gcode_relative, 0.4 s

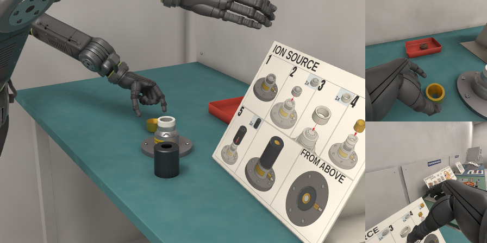R 514 -285 388, 80 16 -58, 36 -90 24, 81, tips 13 -10 103, 18 89 104, 3 90 105, -11 90 102, -24 88 86. L 510 198 51, 9 -58 -81, -99 -15 0, 41, tips 12 -3 104, 13 -76 105, 5 -36 62, -8 -33 56, -18 -33 50. Base. Camera 47 -1139 575, 35 86 -37, 92 -38 0

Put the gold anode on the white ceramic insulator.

T2 G91 G1 X1.8 Y-4.8 Z-7.4 A0.0 B0.0 C0.0 S38.9
T2 M100 (thumb) 0.0 -2.4 0.1
T2 M100 (index) 0.0 1.2 0.0
